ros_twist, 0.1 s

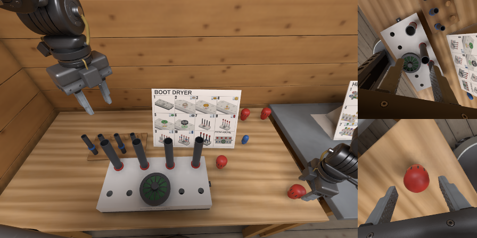R 406 -424 98, 0 0 -100, -97 24 0, 68. L 409 267 424, 0 1 -100, 87 -49 0, 44. Base. Camera 129 11 697, 68 10 -73, 14 -99 0

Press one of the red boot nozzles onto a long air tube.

right_twist: {linear: {x: 0.010, y: 0.005, z: -0.141}, angular: {x: 0.03, y: 0.05, z: 0.00}}
right_gripper: {position: 0.068}
left_twist: {linear: {x: 0.000, y: 0.000, z: 0.000}, angular: {x: 0.00, y: 0.00, z: 0.00}}
left_gripper: {position: 0.044}
cmd_vel: {linear: {x: 0.000, y: 0.000}, angular: {z: 0.00}}
